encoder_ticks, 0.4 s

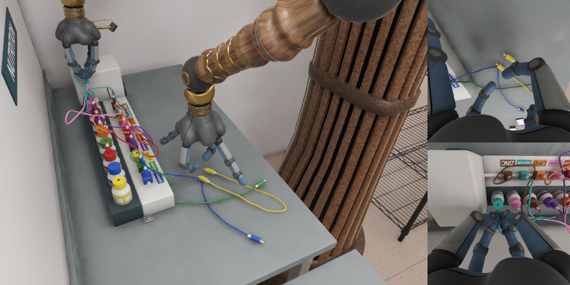R joints 58 69 -110 74 73 -60 -16, 723 -448 1053, 9 4 -99, 77 63 10, 0, tips 0 -10 179, 10 0 179, 1 10 179, -11 0 179. L joints 19 64 -127 85 -119 54 -72, 538 18 926, 0 0 -100, -92 -40 0, 25, tips 0 23 163, 144 0 159, 0 -22 163, -140 0 163. Torso joints 708. Base. Camera 861 629 1562, -40 -67 -63, -86 51 1
2705,2837,797,2896,2884,1361,1871,0,0,-10,179,10,0,179,1,10,179,-11,0,179,2266,2776,600,3011,695,2667,1224,25,0,23,163,144,0,159,0,-22,163,-140,0,163,708,0,0,2048

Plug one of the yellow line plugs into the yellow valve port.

2705,2836,797,2895,2883,1362,1871,0,0,5,170,-12,0,164,0,-13,164,13,0,164,2265,2776,600,3010,696,2667,1224,26,0,23,163,147,0,157,0,-22,163,-146,0,157,708,0,0,2048
